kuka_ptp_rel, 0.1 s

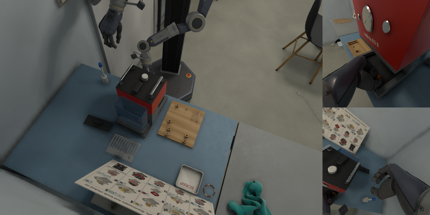R joints 35 64 -61 101 30 -105 58, 543 -190 383, 0 0 -100, 94 -35 0, 15, tips 15 31 125, 23 61 126, 6 61 125, -10 40 66, -21 39 59. L joints -31 37 -51 35 -23 -69 156, 536 -79 47, 50 -29 -82, -50 -87 0, 5, tips 16 -33 125, 16 -61 126, 6 -45 63, -10 -42 56, -22 -41 51. Torso joints 728. Base. Camera 1184 125 1068, -48 -7 -88, -21 98 4

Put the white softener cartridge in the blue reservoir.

R: GRIP(14.9)
L: GRIP(5.9)
